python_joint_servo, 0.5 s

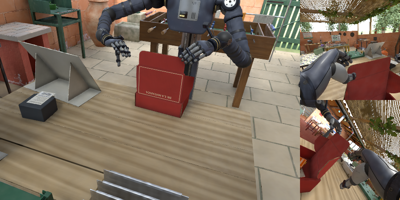R joints 46 60 -59 91 -25 29 83, 595 -196 1022, 44 54 -71, 31 65 69, 93, tips 15 -7 124, 21 100 125, 4 101 126, -13 101 122, -27 98 106. L joints 24 27 -17 111 44 -46 32, 607 108 1089, 37 -67 -64, -87 0 -50, 34, tips 15 -23 125, 21 -72 125, 4 -72 125, -12 -71 122, -27 -73 109. Torso joints 759. Base. Camera 1514 290 1422, -80 -29 -52, -37 93 5
right.servo_j([0.805, 1.041, -1.032, 1.594, -0.443, 0.510, 1.452])
right.gripper.move(0.093)
right.move_thumb(0.015, -0.007, 0.124)
right.move_index(0.021, 0.100, 0.125)
right.move_middle(0.004, 0.101, 0.126)
right.move_ring(-0.013, 0.101, 0.122)
right.move_little(-0.027, 0.098, 0.106)
left.servo_j([0.426, 0.471, -0.296, 1.944, 0.765, -0.803, 0.554])
left.gripper.move(0.034)
left.move_thumb(0.015, -0.023, 0.125)
left.move_index(0.021, -0.072, 0.125)
left.move_middle(0.004, -0.072, 0.125)
left.move_ring(-0.012, -0.071, 0.122)
left.move_little(-0.027, -0.073, 0.109)
torso.move(0.759)
base.move(0.000, 0.000, 0.000)

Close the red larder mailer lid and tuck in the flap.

right.servo_j([0.805, 1.041, -1.031, 1.593, -0.442, 0.511, 1.451])
right.gripper.move(0.092)
right.move_index(0.021, 0.100, 0.126)
right.move_ring(-0.012, 0.101, 0.122)
right.move_little(-0.028, 0.100, 0.105)
left.servo_j([0.428, 0.431, -0.324, 1.909, 0.721, -0.778, 0.547])
left.gripper.move(0.018)
left.move_thumb(0.015, -0.031, 0.124)
left.move_index(0.021, -0.064, 0.125)
left.move_middle(0.004, -0.065, 0.125)
left.move_ring(-0.012, -0.062, 0.122)
left.move_little(-0.027, -0.065, 0.109)
